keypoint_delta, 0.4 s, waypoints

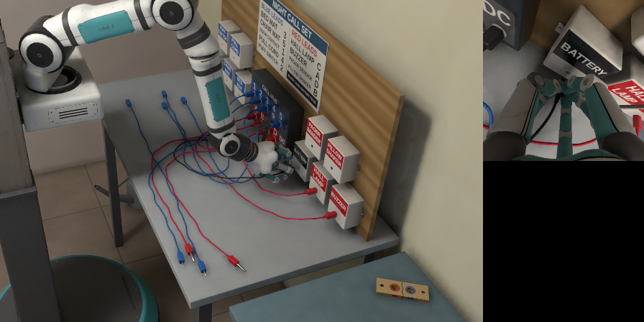R 192 1138 1480, 75 58 32, 20 26 -95, 5, tips 0 -9 142, 7 -2 140, 5 7 142, -3 13 143, -12 -10 144. Base. Camera 1201, 3 60 80, 100 -5 0

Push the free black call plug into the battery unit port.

R506500502497496513502503488t500519486i475508477m482476474r514469471l530520471 B500500500
